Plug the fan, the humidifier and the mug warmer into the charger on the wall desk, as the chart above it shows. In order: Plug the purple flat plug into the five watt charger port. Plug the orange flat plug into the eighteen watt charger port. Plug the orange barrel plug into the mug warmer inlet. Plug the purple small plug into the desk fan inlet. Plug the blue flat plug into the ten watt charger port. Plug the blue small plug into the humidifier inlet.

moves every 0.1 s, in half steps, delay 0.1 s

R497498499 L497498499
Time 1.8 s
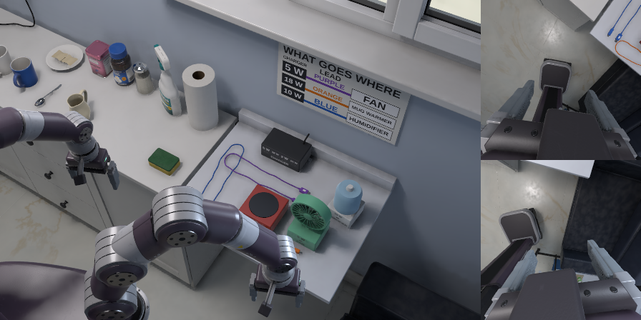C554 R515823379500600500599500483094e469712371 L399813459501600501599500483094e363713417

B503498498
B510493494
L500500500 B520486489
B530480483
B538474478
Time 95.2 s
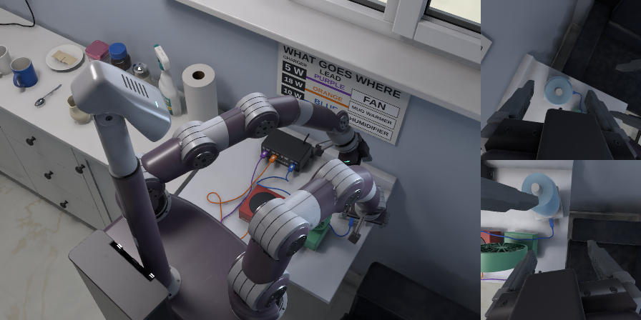C554 R581853450511594532595500468094e544742405 L587843482548587485470500405094e505757467

hold
hold
hold
hold
hold
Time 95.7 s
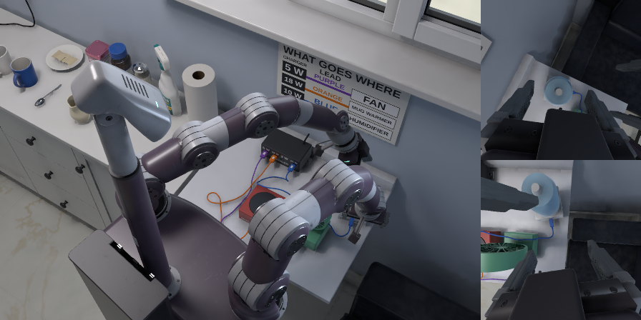C554 R581853450511594532595500468094e544742405 L587843482548587485470500405094e505757467

done
